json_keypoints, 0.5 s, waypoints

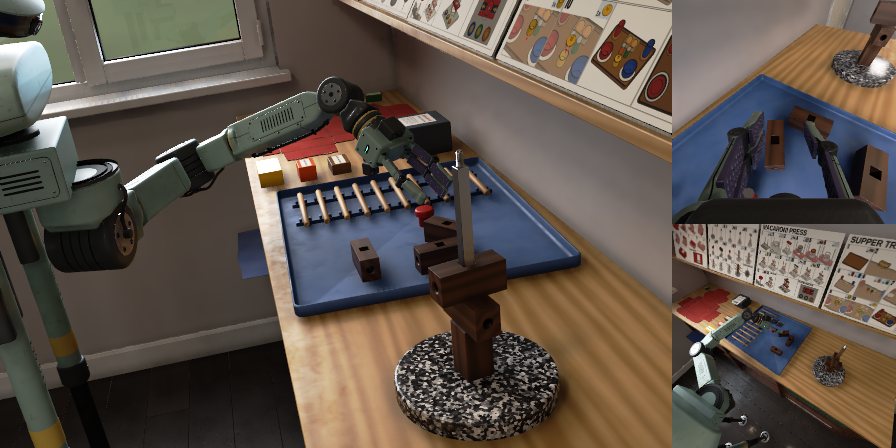R 782 -24 111, 36 -74 -56, -90 -44 0, 50. Base. Camera 384 -1121 564, 19 90 -39, 96 -26 -13
{"arm": {"points": [738.2, 65.6, 178.4, 813.2, -8.2, 111.0, 750.8, -39.1, 111.3]}, "base": [0.0, 0.0, 0.000]}

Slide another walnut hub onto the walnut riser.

{"arm": {"points": [746.8, 76.8, 149.7, 823.6, 4.3, 82.8, 761.8, -27.7, 82.9]}, "base": [0.0, 0.1, 0.000]}
